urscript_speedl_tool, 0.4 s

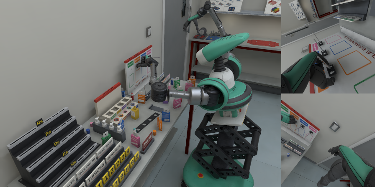R 401 438 1741, 0 100 0, -85 0 52, 96, tips 15 -12 123, 21 106 124, 4 106 125, -13 107 122, -28 104 102. L -32 648 1558, -81 35 47, -51 -3 -86, 29, tips 15 -16 124, 15 -76 125, 6 -44 71, -10 -40 63, -21 -39 56. Base. Camera 1675, -2 51 86, 100 3 0

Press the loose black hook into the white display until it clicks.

speedl(in_tool([0.000, 0.000, 0.000, 0.00, 0.00, 0.00]), a=5) # right
rq_move(0) # right
set_thumb([0.000, 0.000, 0.000]) # right
set_index([0.000, 0.000, 0.000]) # right
set_middle([0.000, 0.000, 0.000]) # right
set_ring([0.000, 0.000, 0.000]) # right
set_little([0.000, 0.000, 0.000]) # right
speedl(in_tool([0.011, -0.022, -0.031, 0.00, 0.09, 0.00]), a=5) # left
rq_move(178) # left
set_thumb([0.000, -0.005, 0.001]) # left
set_index([0.000, 0.000, 0.000]) # left
set_middle([0.002, 0.001, 0.002]) # left
set_ring([0.000, 0.000, 0.003]) # left
set_little([0.000, 0.000, 0.003]) # left
set_base([0.000, 0.000, 0.000])
